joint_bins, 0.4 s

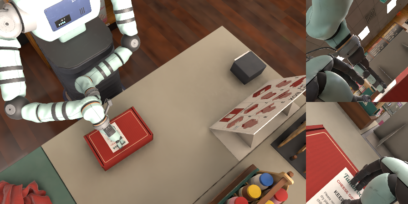R joints 50 37 -44 96 53 -88 77, 568 -137 87, 3 1 -100, 100 7 3, 28, tips 13 19 105, 18 59 105, 3 59 105. L joints 46 0 -78 79 -30 -100 127, 469 -126 103, 87 -6 -50, -50 3 -87, 19, tips 12 -24 104, 18 -55 105, 3 -55 105. Torso joints 253. Base. Camera 915 -234 1123, -34 28 -90, 62 78 1

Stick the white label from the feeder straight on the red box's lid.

129 134 133 146 140 108 139 88 127 129 128 128 127 128 128 128 128 120 165 127 189 137 114 114 111 128 130 128 128 126 128 128 126 128 128 128 128 128
